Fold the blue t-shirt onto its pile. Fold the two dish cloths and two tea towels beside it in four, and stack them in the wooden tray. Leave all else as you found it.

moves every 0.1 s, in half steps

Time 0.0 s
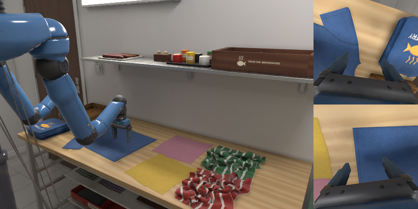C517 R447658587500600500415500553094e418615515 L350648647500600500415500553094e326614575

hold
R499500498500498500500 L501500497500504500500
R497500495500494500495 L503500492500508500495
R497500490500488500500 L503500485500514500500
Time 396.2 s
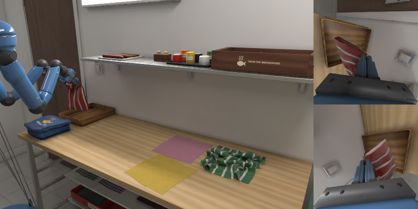C517 R354601708537570561460572443006e318611613 L324603729544570556538429559007e250612656

hold
hold
R503500510502500499500 L503500510502500499500
R506502520504500495500 L506502520505500497500
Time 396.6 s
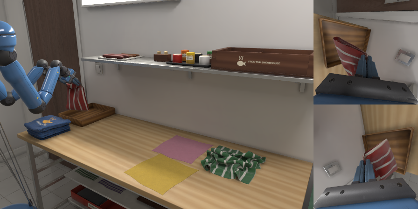C517 R354601710538569562460572444006e318611613 L324603730544569557538428558007e250611656

R509504531506500495500 L511502530506500495500
R513506543508500494500 L514504540508500494500
R517506554512500492500 L519504553512498492500
R521508561513500491500 L522508561513498491500
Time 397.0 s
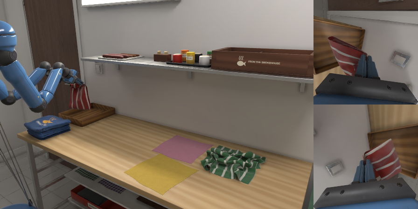C517 R357602718541564566463577448006e319610615 L327604738547564561535423554007e250611658

R523510562514500488500 L525508561516500492500
R526512563514500488500 L527508560516500492500
R525512561515500490500 L527508560515498490500
R528512558515500490500 L530508559515498490500
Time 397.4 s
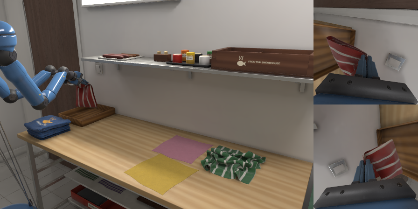C517 R363606734546552572470586458006e320607620 L334606754551552569528415544007e252608662

R532512558512500489500 L531510556515500490500
R536514556512500489500 L533510555513500491500
R539514558512500492500 L537510558512500492500
R542514559511500494500 L539510558510500493500
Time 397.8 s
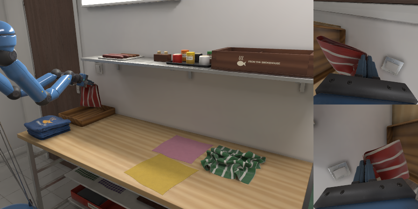C517 R370609745549543576475590464006e322603626 L341609765553544573524410537007e255604668

R543516561511500494500 L540514556510500493500
R541518558510500493500 L541514553510500493500
R539520550510500493500 L537516550508500494500
R533522542509500495500 L533520546508500494500
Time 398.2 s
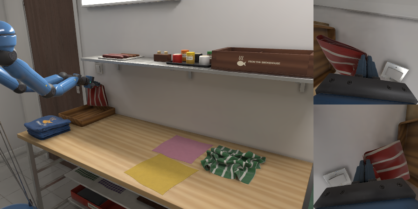C517 R379613758551535578480594471006e327594635 L350612778555536575519407531007e262595676

R522526529507502496500 L524524533507500496500
R513528516504504495500 L516524521505502497500
R505528506501504497500 L509522513504504498500
R501522502500504500500 L505520506500504500500
